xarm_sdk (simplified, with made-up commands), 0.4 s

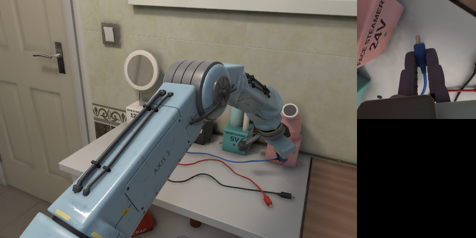R 782 -174 71, 32 -33 -89, -75 -66 -3, 11. Base. Camera -17 -228 522, 82 40 -42, 45 -89 2
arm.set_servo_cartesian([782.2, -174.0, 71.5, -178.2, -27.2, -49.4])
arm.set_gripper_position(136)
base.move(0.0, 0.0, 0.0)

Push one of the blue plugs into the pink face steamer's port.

arm.set_servo_cartesian([782.4, -190.6, 70.0, -178.7, -27.3, -31.1])
arm.set_gripper_position(0)
